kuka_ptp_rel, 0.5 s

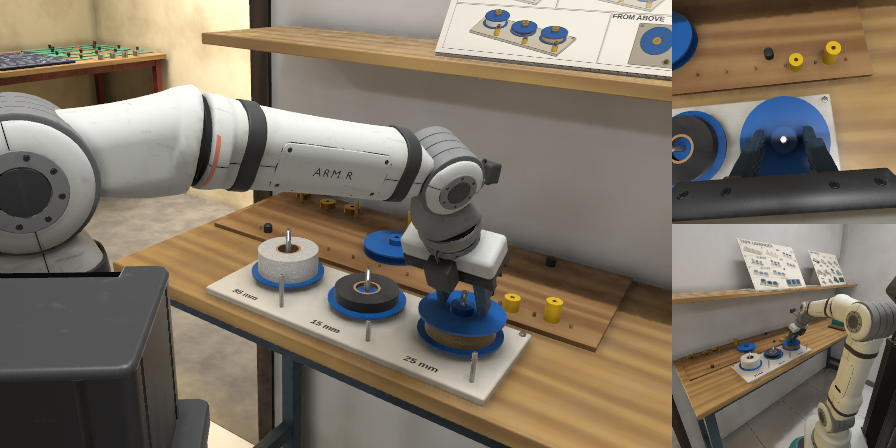R joints 67 -14 117 17 52 -35, 265 -352 62, 38 -32 -87, -64 -77 0, 43. Torso joints 121. Base. Camera -397 -123 438, 92 -9 -38, -9 -100 3

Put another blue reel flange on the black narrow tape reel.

PTP_REL {A1 -5.73, A2 3.35, A3 -6.09, A4 -3.68, A5 2.24, A6 6.18}
